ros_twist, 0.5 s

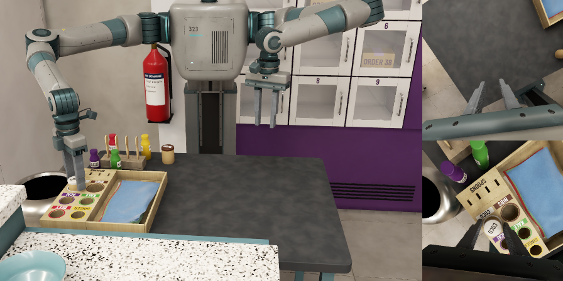R 664 -396 58, 0 0 -100, 74 67 0, 58. L 529 185 199, 1 -1 -100, -43 -91 0, 38. Base. Camera 1843 41 731, -91 -2 -41, -2 100 -1

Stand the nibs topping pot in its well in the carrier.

right_twist: {linear: {x: -0.006, y: 0.009, z: 0.116}, angular: {x: -0.01, y: -0.01, z: -0.02}}
right_gripper: {position: 0.058}
left_twist: {linear: {x: 0.000, y: 0.000, z: 0.000}, angular: {x: 0.00, y: 0.00, z: 0.00}}
left_gripper: {position: 0.038}
cmd_vel: {linear: {x: 0.000, y: 0.000}, angular: {z: 0.000}}
